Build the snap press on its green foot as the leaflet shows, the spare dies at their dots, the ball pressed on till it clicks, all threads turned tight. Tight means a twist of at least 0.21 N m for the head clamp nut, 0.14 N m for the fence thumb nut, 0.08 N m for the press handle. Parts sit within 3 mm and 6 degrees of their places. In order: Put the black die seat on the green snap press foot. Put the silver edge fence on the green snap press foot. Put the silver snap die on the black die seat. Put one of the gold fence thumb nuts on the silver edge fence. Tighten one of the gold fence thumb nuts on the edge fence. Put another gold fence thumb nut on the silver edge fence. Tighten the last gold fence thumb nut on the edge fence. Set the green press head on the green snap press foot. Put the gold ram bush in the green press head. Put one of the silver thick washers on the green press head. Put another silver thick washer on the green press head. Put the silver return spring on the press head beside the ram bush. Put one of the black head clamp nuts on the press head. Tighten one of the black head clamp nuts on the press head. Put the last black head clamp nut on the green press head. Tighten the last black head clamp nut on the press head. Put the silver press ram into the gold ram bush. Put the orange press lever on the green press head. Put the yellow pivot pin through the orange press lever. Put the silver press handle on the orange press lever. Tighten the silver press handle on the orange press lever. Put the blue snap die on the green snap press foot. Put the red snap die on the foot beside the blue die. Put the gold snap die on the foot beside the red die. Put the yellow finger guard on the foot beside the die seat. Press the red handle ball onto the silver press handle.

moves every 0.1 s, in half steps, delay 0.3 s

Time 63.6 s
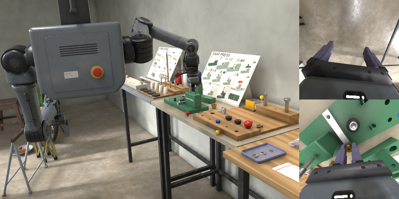C516 R558608631500600500513500599020e493502628 L357653629500600500402500481094e368608540

R503500499500600500500e518470488
R503500499500600500500
R503500499500600500500
R503500499500600500500e522472486
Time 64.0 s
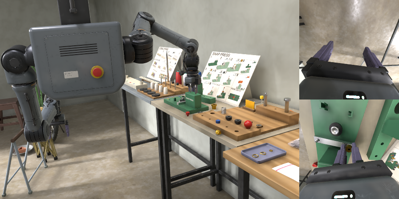C516 R558608631500600500579500561020e497495626 L357653629500600500402500481094e368608540

R504500500500600500500
R504500500500600500500
R504500500500600500500e527472484
R504500500500600500500
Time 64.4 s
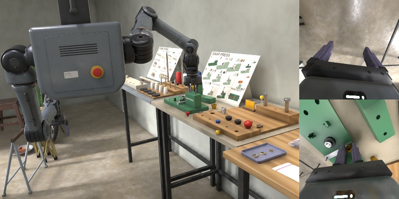C516 R558608631500600500599500488020e501489623 L357653629500600500402500481094e368608540

R504500500500600500500
R504500500501600498500
R505500498501602498500e529476478
R505500498500602500500
